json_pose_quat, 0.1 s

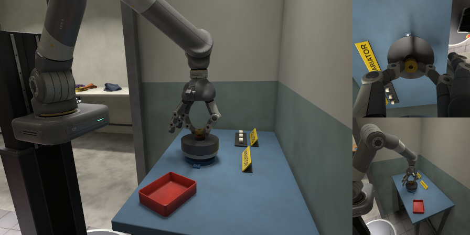R 539 177 117, 0 0 -100, -100 6 0, 25, tips 0 -26 176, 30 94 176, 0 22 177, -30 95 176. Base. Camera 781 -529 361, -41 87 -26, 91 41 -4
{"arm": {"position": [0.539, 0.177, 0.117], "rotation": [0.003, 0.687, -0.727, 0.000], "gripper": 0.025, "thumb": [0.000, -0.026, 0.176], "index": [0.030, 0.094, 0.176], "middle": [0.000, 0.022, 0.177], "ring": [-0.030, 0.095, 0.176]}, "base": [0.000, 0.000, 0.000]}

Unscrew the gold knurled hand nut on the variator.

{"arm": {"position": [0.538, 0.177, 0.118], "rotation": [0.003, 0.674, -0.739, 0.000], "gripper": 0.010, "thumb": [0.000, -0.020, 0.174], "index": [0.030, 0.095, 0.177], "middle": [0.000, 0.013, 0.174]}, "base": [0.000, 0.000, -0.001]}
